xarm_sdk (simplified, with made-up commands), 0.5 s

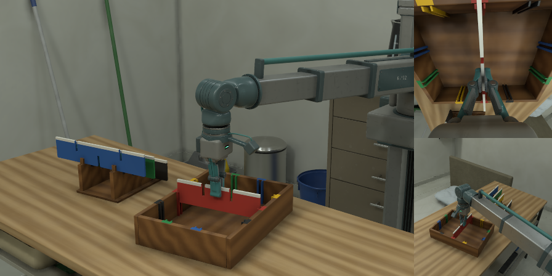R 869 -115 916, 0 0 -100, 97 23 0, 4. Base. Camera 1861 796 1470, -69 -66 -30, -68 73 -2
arm.set_servo_cartesian([868.7, -114.8, 915.9, 180.0, -0.1, 103.3])
arm.set_gripper_position(33)
base.move(0.0, 0.0, 0.0)

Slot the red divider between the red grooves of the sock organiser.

arm.set_servo_cartesian([868.7, -114.7, 877.7, 180.0, 0.0, 103.3])
arm.set_gripper_position(0)
base.move(0.0, 0.2, 0.0)
